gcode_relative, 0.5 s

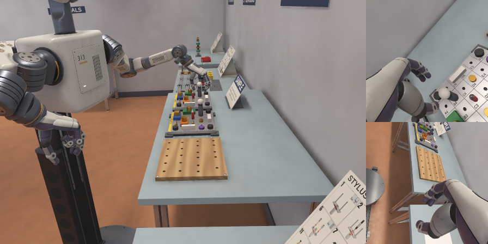R 295 -381 255, 0 1 -100, 26 97 0, 39, tips 15 20 124, 24 74 126, 6 74 125, -10 40 66, -22 39 59. L 400 539 166, 2 1 -100, -100 -2 -2, 52, tips 15 -14 124, 24 -80 125, 7 -80 125, -10 -39 65, -21 -39 60. Base. Camera 792 -872 589, -31 87 -39, 95 31 -5

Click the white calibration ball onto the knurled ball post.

T2 G91 G1 X-0.1 Y24.5 Z56.4 A0.0 B0.0 C0.0 S59.7
T2 M100 (thumb) 1.0 0.3 0.8
T2 M100 (ring) 0.0 -1.0 -0.1
